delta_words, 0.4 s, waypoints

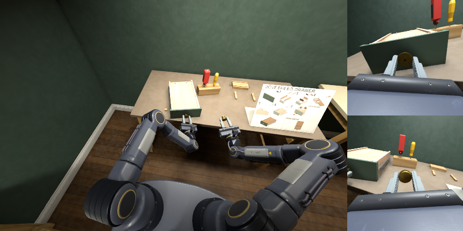R 326 664 501, -8 0 100, 96 -26 7, 30. L 91 735 573, -7 0 100, 96 26 7, 36. Base. Camera 1582, 0 78 63, 100 0 0

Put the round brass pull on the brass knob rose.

R right 0 close 30 L left 1 away 17 ccw 1 close 35 B500500500
